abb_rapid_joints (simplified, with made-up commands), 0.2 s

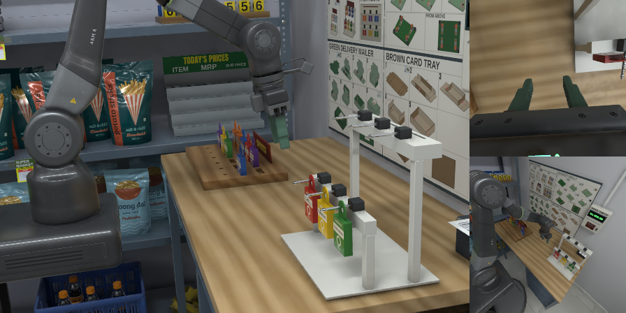R joints -1 29 93 0 49 3, 540 -58 194, 17 0 -99, -2 -100 0, 48. Torso joints 525. Base. Camera 200 -1248 504, 19 95 -27, 98 -21 -6
MoveAbsJ [-1.0,28.5,93.4,-0.5,48.5,2.7], v10, fine, tool0;
g_MoveTo 47.8;
Set_torso [524.8];
Set_base [0.0,0.0,0.0];

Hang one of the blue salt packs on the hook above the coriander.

MoveAbsJ [-7.9,27.9,95.1,-1.4,47.2,9.7], v300, fine, tool0;
